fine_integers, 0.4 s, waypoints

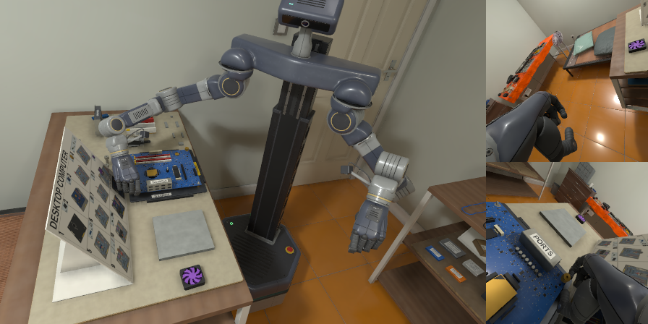R 463 -382 35, 0 0 -100, 50 87 0, 11, tips 18 29 106, 18 66 109, 7 44 75, -10 40 66, -22 40 59. L 434 351 181, 0 0 -100, -100 1 0, 10, tips 18 -29 107, 17 -64 108, 6 -44 74, -10 -40 66, -22 -39 59. Base. Camera 1072 224 797, -77 -27 -58, -42 90 14
46338,-38176,3520,-8060,-30341,-1,1057,1771,2943,10615,1768,6638,10894,656,4361,7456,-1004,4048,6561,-2162,3954,5899,43351,35082,18123,-22119,22289,-12,969,1778,-2942,10658,1748,-6440,10818,650,-4382,7424,-991,-3988,6593,-2164,-3881,5933,0,0,0

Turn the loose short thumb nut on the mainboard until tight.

46585,-35856,3520,-8072,-30350,-9,966,1770,2858,10717,1845,6408,10757,657,4364,7470,-1006,4053,6585,-2135,3952,5872,43255,34981,18192,-22108,22283,-8,990,1768,-2941,10659,1726,-6408,10806,647,-4392,7445,-998,-4077,6471,-2140,-3878,5927,5,-18,6
